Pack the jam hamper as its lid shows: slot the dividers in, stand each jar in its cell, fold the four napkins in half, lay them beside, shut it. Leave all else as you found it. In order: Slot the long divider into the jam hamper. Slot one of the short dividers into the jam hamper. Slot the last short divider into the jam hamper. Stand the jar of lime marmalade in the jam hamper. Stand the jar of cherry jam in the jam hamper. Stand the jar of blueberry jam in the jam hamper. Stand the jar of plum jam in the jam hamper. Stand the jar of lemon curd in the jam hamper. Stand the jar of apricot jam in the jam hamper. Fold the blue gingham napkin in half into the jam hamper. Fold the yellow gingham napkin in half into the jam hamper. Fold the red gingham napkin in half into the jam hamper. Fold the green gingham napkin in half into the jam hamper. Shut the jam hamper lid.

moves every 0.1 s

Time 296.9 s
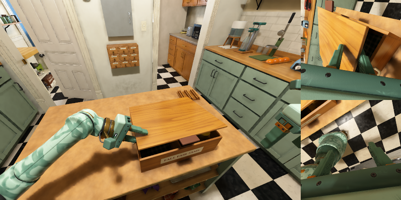C538 R589572294500600500600500502080e638532241 L495596317584552515453584472034e398595266 E500538

L500501499501500501500
L499503499502500501500
L498505498503500502503
L497505498504500503500
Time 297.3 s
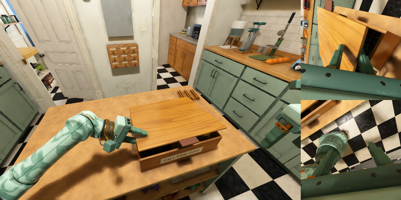C538 R589572294500600500600500502080e637532241 L495598317583553516451583474033e397596265 E500538

L496506498504500504500
L496506498504500503505
L495505497504500503500
L494503497504501503500
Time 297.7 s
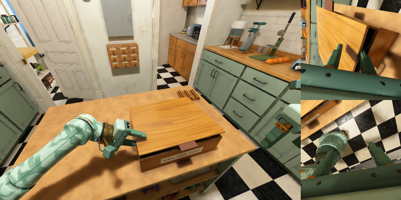C538 R589572294500600500600500502080e637532241 L493600316580556519447582479039e396596263 E500538

L493503497504501503500
L494503497504500502500
L494501497503500501500e497502491
L494500498502500501500
